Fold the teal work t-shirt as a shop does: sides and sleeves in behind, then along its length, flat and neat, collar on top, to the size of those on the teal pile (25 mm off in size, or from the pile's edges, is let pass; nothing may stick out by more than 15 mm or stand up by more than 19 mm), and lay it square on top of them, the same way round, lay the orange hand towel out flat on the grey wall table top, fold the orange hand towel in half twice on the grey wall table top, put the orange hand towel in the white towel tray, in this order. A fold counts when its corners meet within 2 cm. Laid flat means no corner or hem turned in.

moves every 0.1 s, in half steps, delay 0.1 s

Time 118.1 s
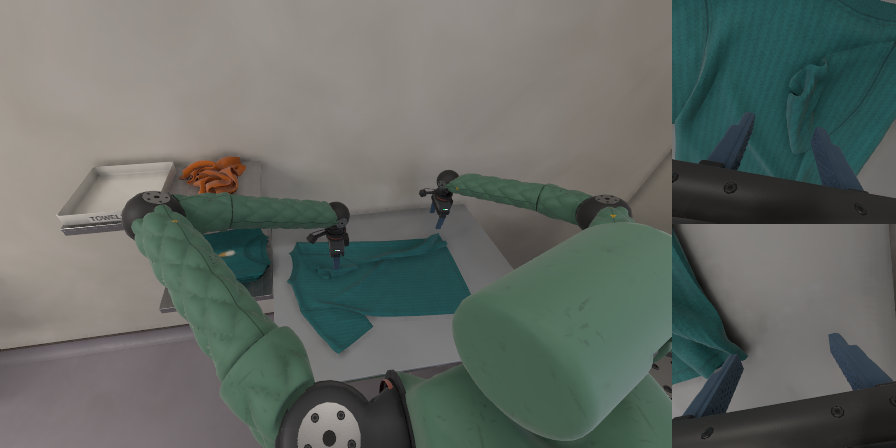C542 R613727507500600505496495600091e685633406 L503714434500600500488500599060e405609369

R479474479497500501500e479492512
R477474478e479494512
R475478477498500499500e480502510
R476478475
R478478476498500499500
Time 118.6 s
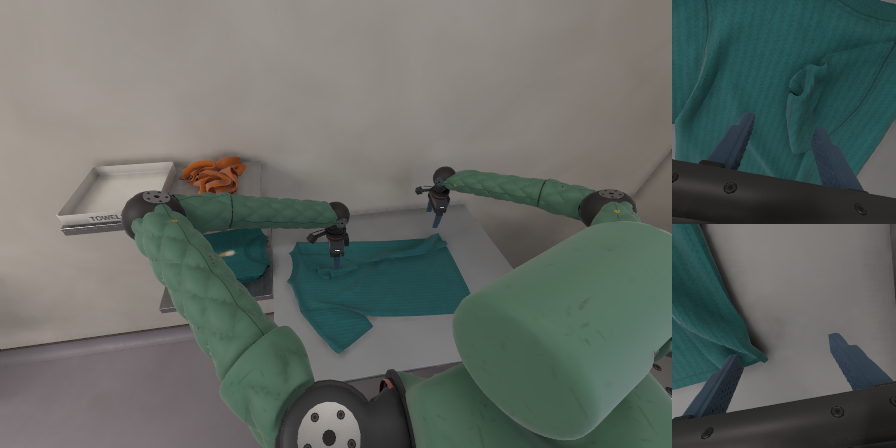C542 R607722502500600503495497600091e685629406 L503715434500600500488500599060e405609369

R478478476
R476480475
R477480474497500501500
R478482476
R480484477498500499500
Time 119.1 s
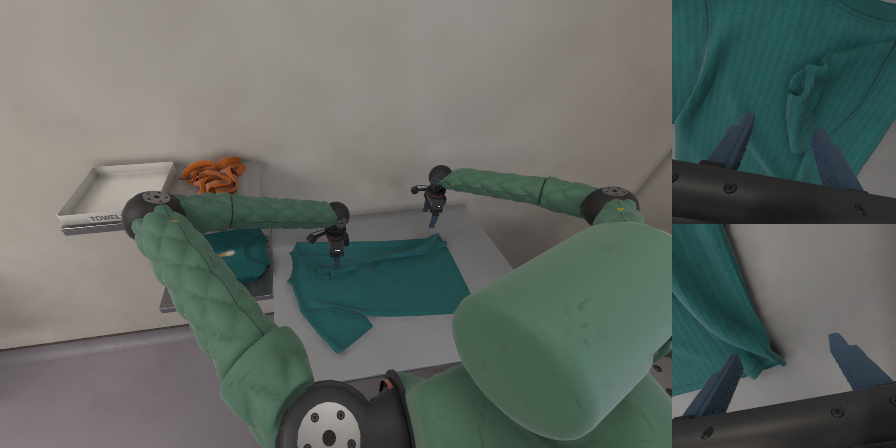C542 R601717496500600501495499600091e686627405 L503714434500600500488500599060e405609369

R483486481
R487488485
R491490487
hold
hold
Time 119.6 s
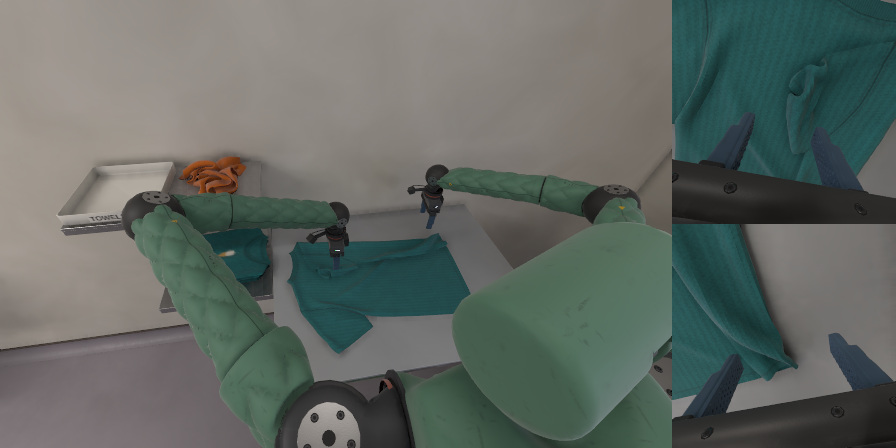C542 R598715492500600501495499600091e686626405 L503714434500600500488500599060e405609369

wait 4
R501496498
hold
hold
L497502501
L493506506500500500497
L487514509
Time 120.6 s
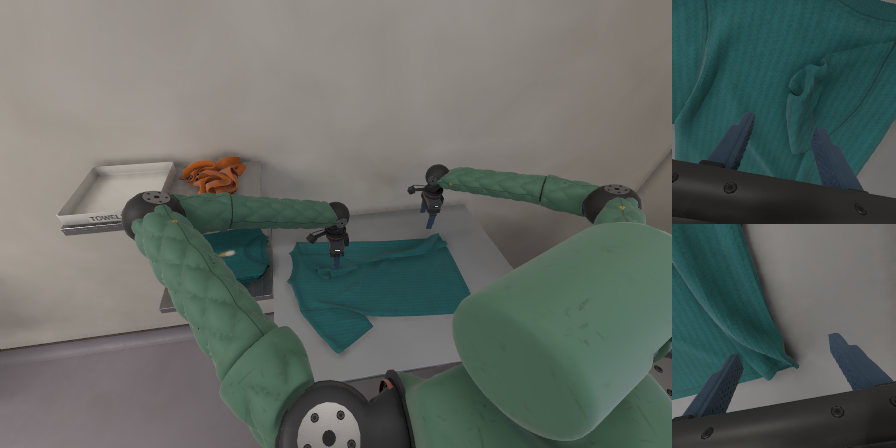C542 R598715492500600501495499600091e686626405 L503715435500600500488500599060e405610369

L482518514
L480526519e511522514
L479532521500500500497e511520514
L480538519
L483540516500502500497
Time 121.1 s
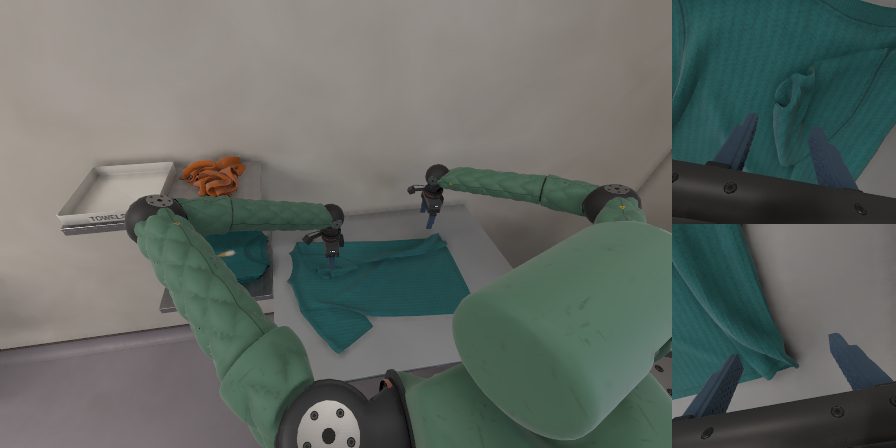C542 R598715492500600501495499600091e686626405 L498722440500600500488500599054e406614370

L486540516
L487542514
L489542510
L492542507e519530520
L496540505e520526518
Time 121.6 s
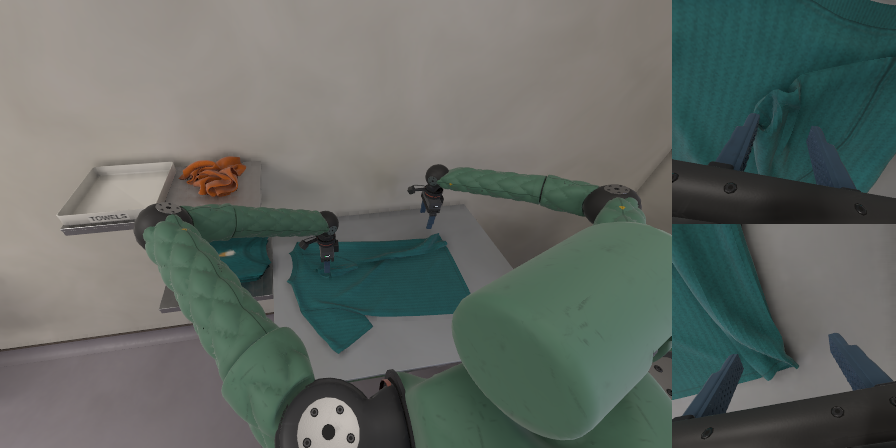C542 R598715492500600501495499600091e686625405 L495734444500600500489500599051e407621372

L499532502
L500524496
L501510498
hold
L501506498
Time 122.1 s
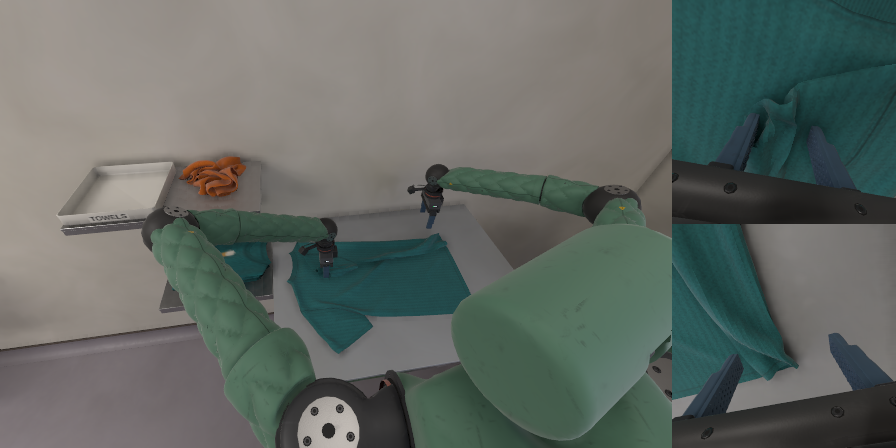C542 R598714492500600501495499600091e686626405 L494740444500600500489500599051e408623373

L501508498
hold
L499506497500500500506
L501506494
L502506492500500500512
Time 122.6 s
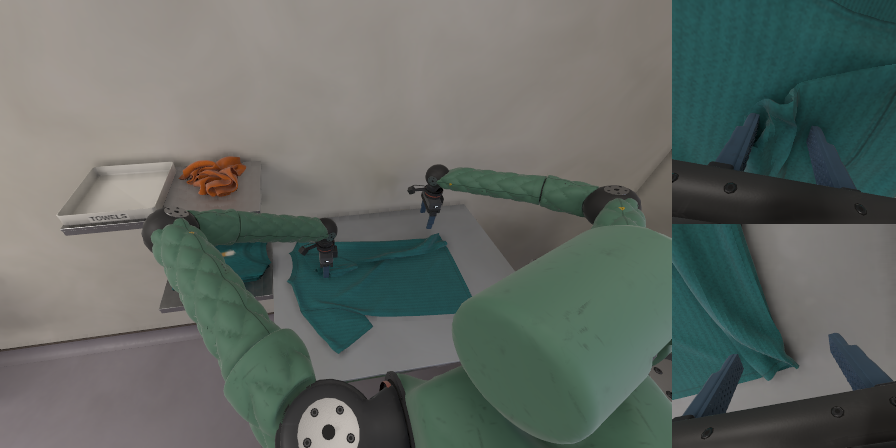C542 R598715492500600501495499600091e686626405 L494740444500600500489500599056e408623373

L501506489
L501506489500500500507
L500506487
L500506487500500500507
L500506487
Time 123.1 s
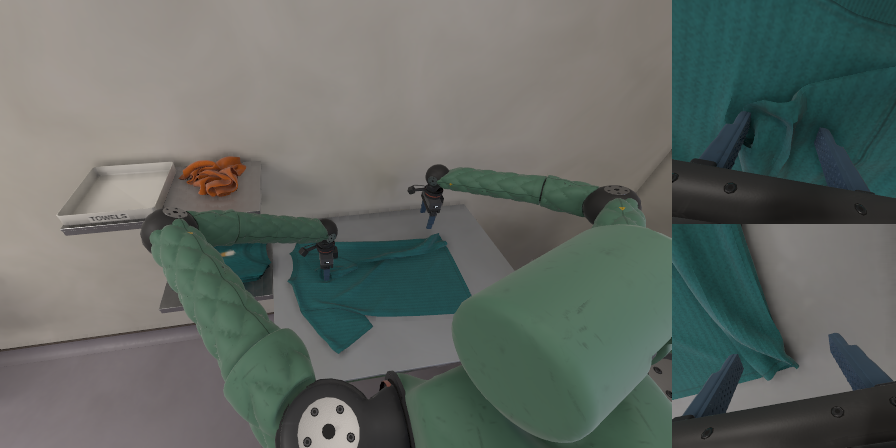C542 R598715492500600501495499600091e686626405 L494740443500600500489500599074e408623373

L502506487
hold
hold
hold
L500506491500500500508
L499506488500500500515
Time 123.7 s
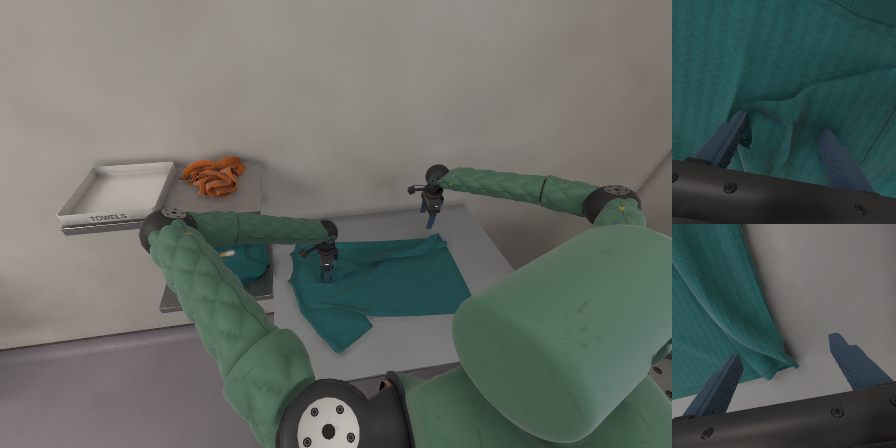C542 R598715492500600501495499600091e686626405 L495741442500600500489500599074e407623372

L500506487
L500506487500500500510
L500506487
L500506487499500502507
L500506487497500501500
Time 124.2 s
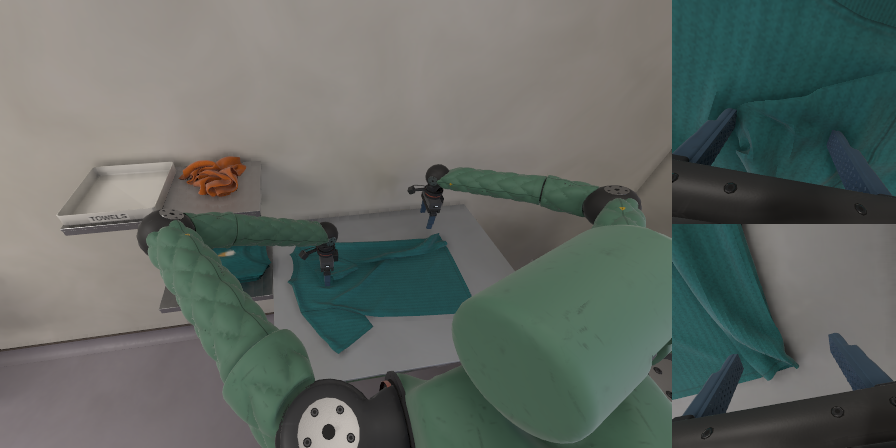C542 R598715492500600501495499600091e686626405 L495741440500600501489499599102e406623371

L500504487498500499507
L501504485e509506509
L500504487497500501500e514506513
hold
hold
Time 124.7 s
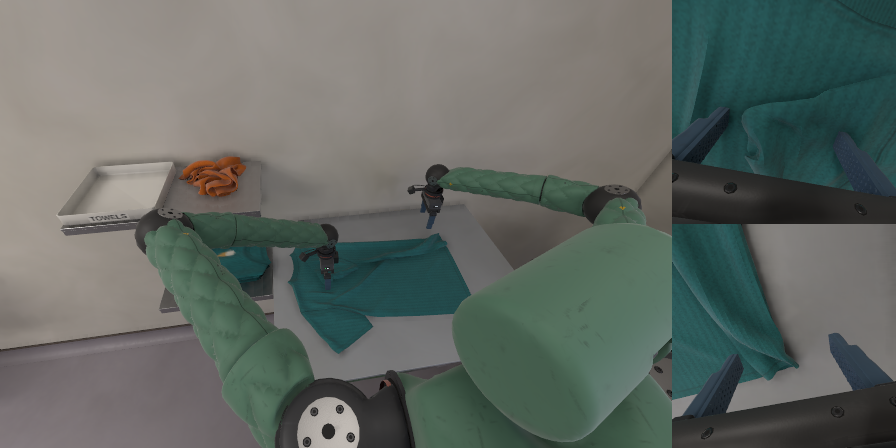C542 R598715492500600501495499600091e686626405 L495741438500600501489499599110e406622371

hold
hold
L499496493
L499488493
L500476496
L502462496498500499494
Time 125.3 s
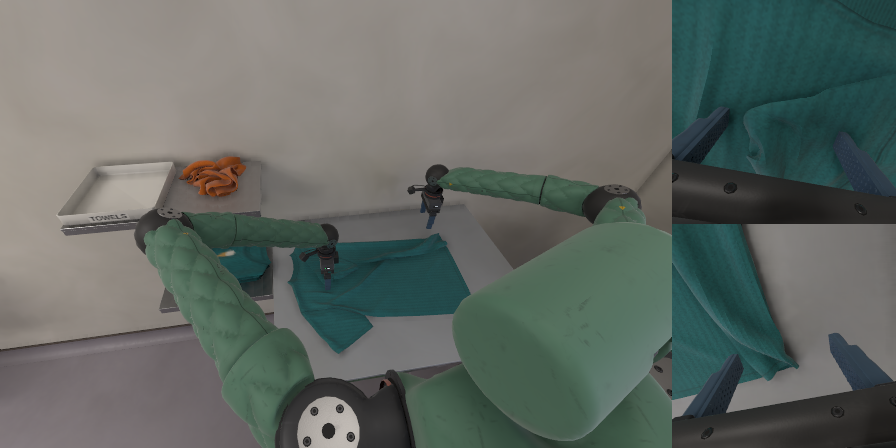C542 R598715493500600501495499600091e686626405 L495739437500600500489500599109e405621371

L504450495
L507442490500500500489e504478502
L513444486e504476502
L519444483500500500496e508478506
L523448480
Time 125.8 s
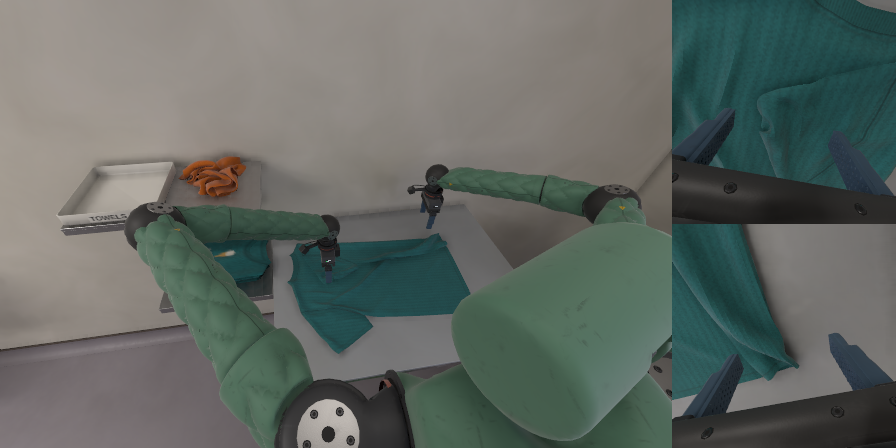C542 R598715492500600501495499600091e686626405 L497727435500600500489500599094e404614368

L524450478500500500497
L522460477
L520466481
L516474485
L512480488
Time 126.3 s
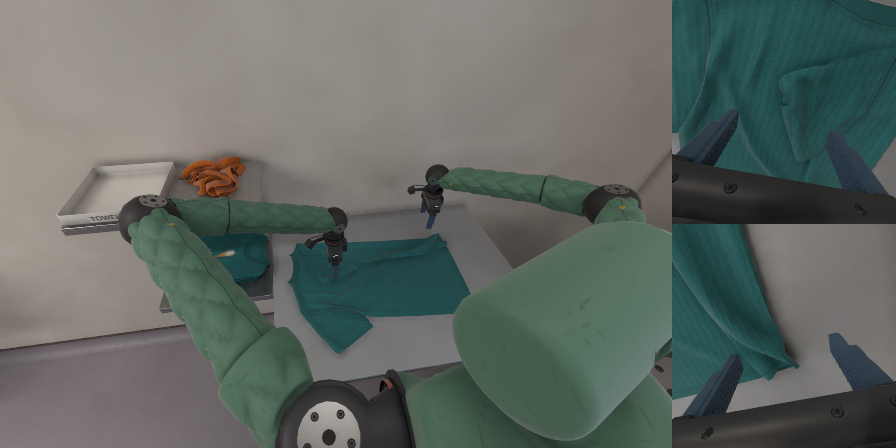C542 R598715492500600501495499600091e686626405 L503716430500600500489500599091e404610368

hold
hold
hold
hold
R507502494500500500495 L502496492500500500496
R517510492500500500484 L501496485500502500490
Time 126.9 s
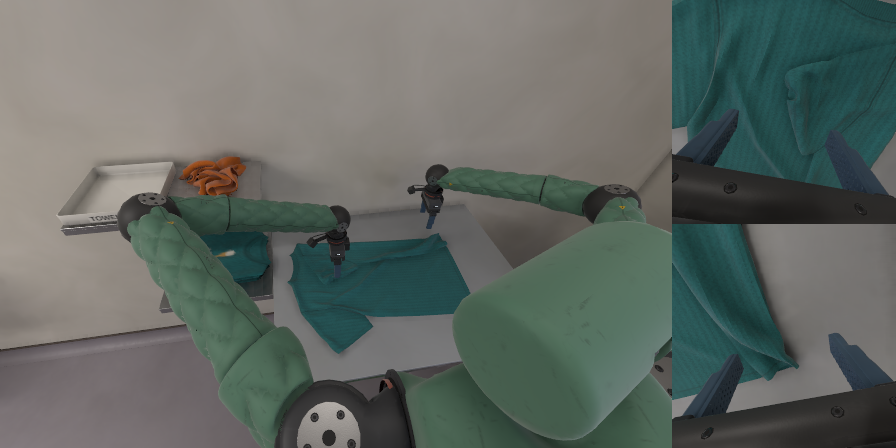C542 R598715492500600501495499600091e686626405 L504715429500600500489500599091e404609368

R527518489497500501500 L501498474e505502504
R535522488497500501486 L503498461500504500482
R541528484 L504496444500504500500
R543534483498500499488 L503496433500504500494
R539532483 L502498426500504500500e487502485
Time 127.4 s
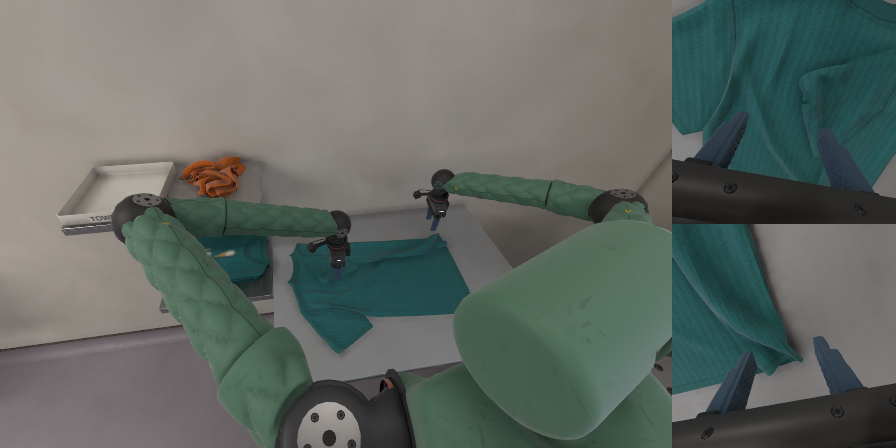C542 R606721490500600499496501600051e692629402 L504714420500600500492500600067e400609364

R531528486497500501489e500522500 L501498428500504500494
R528526487e501516498 L502498426500506500500
R525520490498500499496 L504496427499506502494
R520520490 L503502424499506502500
R518518491 L502506426498506499495
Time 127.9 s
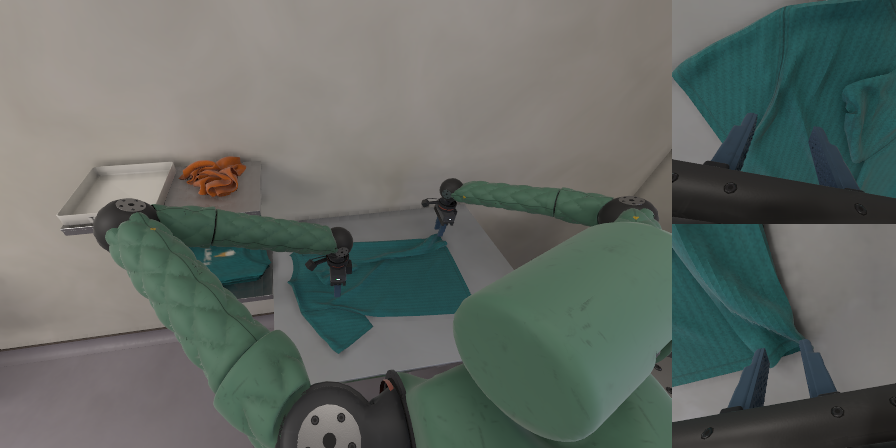C542 R614729487500600497495503600034e696632399 L505714401500600500496500600056e396608359

R515514492 L502508426498506499500
R513510491500500500496 L503512428500506500496
R512510493 L504516427500506500500e495516496
R512510494 L503518428500506500493e496512498
R510512494 L502520430500508500500
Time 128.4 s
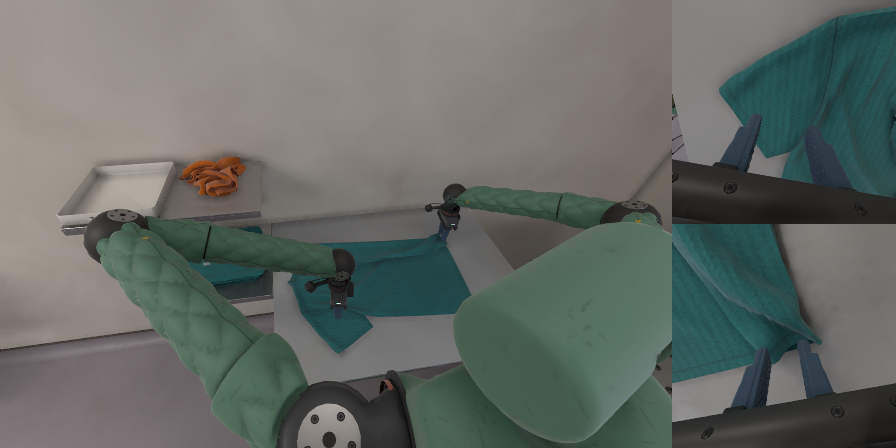C542 R618733485500600497495503600030e698634398 L506718382500600500502500600040e393612356

R507514494 L502522435500508500500
R503524495 L502528439
R499526497500500500497 L501526456500502500500e496538498
R499526497 L498524471e497540496
R501522498 L500518482
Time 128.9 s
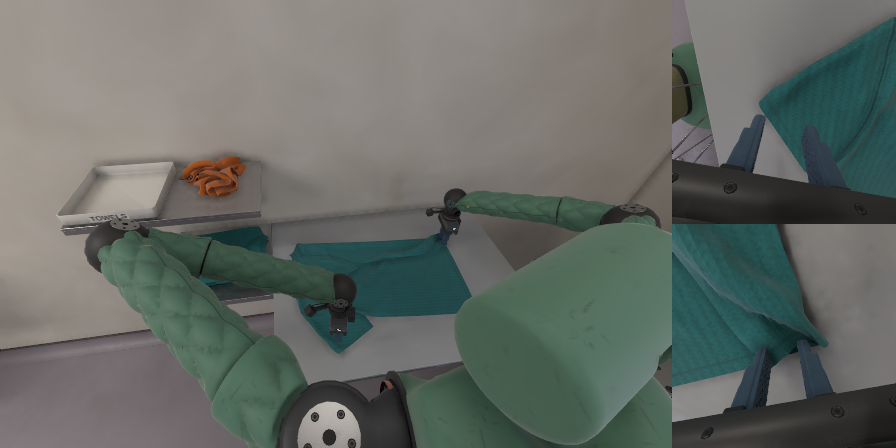C542 R619739484500600497495503600027e697637398 L506725368500600500506500600040e391620354

L501508489
hold
hold
R501504498
hold
hold
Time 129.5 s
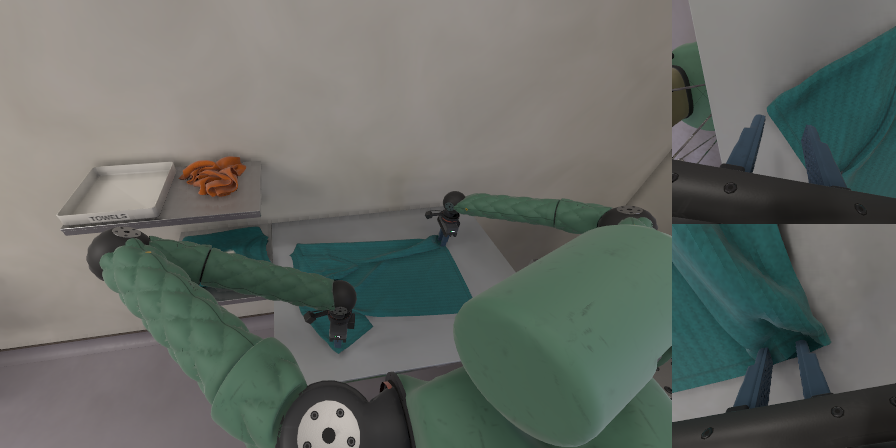C542 R619741485500600497495503600026e697637398 L506727366500600500506500600040e391621354

hold
hold
L503500499
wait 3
R501504494500500500509
R501504489500500500516
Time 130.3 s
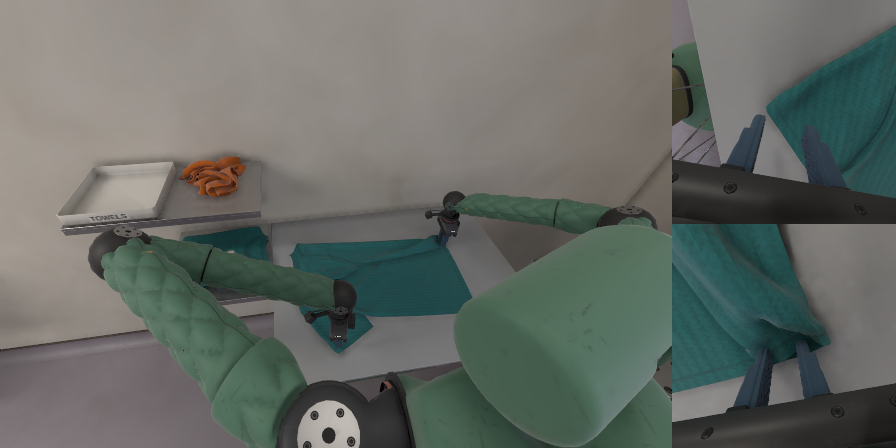C542 R619741485500600497495503600027e697637398 L506727367500600500506500600040e392622355

R502504487
R502504486500500500511
R502504486
R502504487498500499508
R502504487
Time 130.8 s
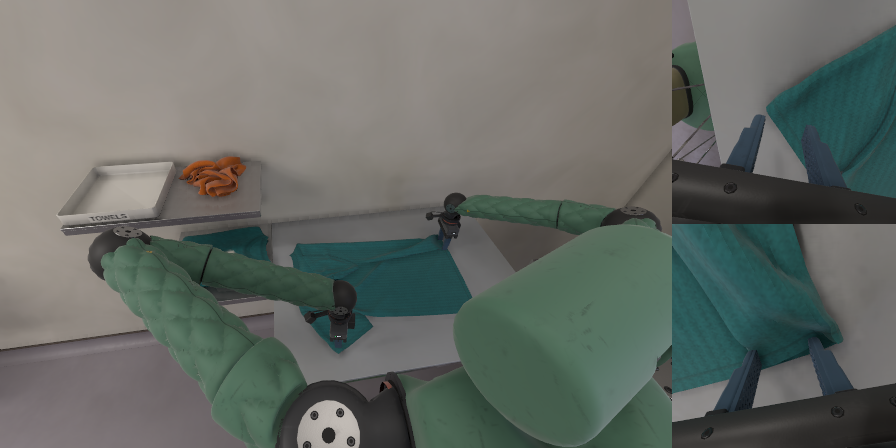C542 R619741482500600498495502600059e699637397 L506727367500600500506500600040e392622355

R502504487498500499508
R502504486
R502504486
R503504488498500499497
hold
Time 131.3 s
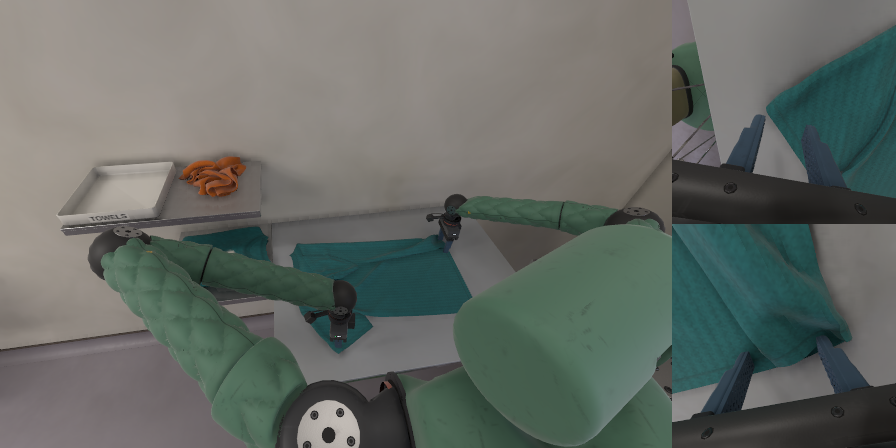C542 R619741480500600498495502600067e700637396 L506727367500600500506500600040e392622355

R503504495497500501496
hold
R502504496498500499503
hold
hold
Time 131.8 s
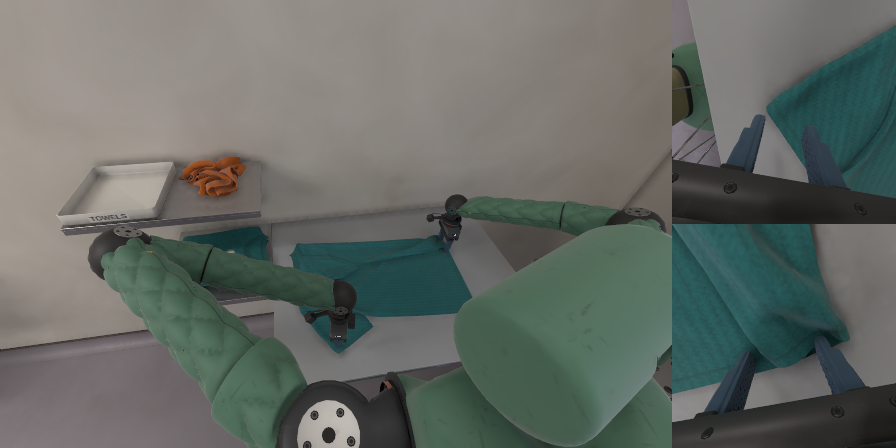C542 R619741480500600499495501600066e701637395 L506727367500600500506500600040e392622355

hold
R502492496
R503480495496500498497
R503462495498500499500e492484507
R500446491500500500494 L499496497
R498438471502498501500
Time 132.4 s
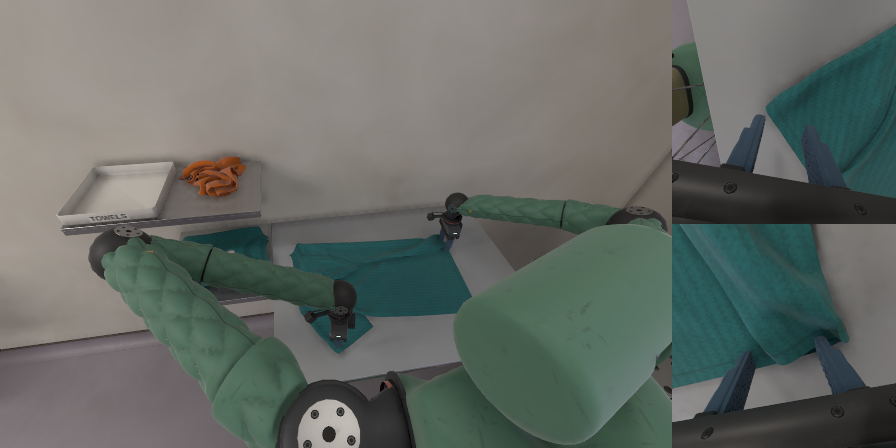C542 R620736480500600498495502600060e702633395 L506727367500600500506500600040e391622355

R499442446502498501497
R502450430
R500458425500498500497
R501468423
R502474421500498500496e527490475
